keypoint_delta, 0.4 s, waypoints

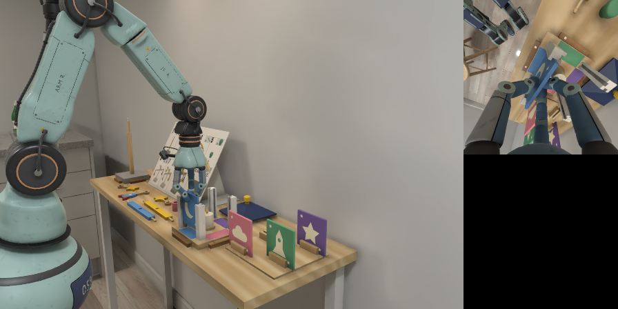R -124 337 1005, -3 100 -1, 83 3 56, 1, tips 0 -11 146, 6 5 145, -4 5 146. Base. Camera 462, 0 21 98, 100 2 0

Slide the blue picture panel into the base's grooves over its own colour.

R500522500474499482526501518t500528482i470481471m528481471 B499500500
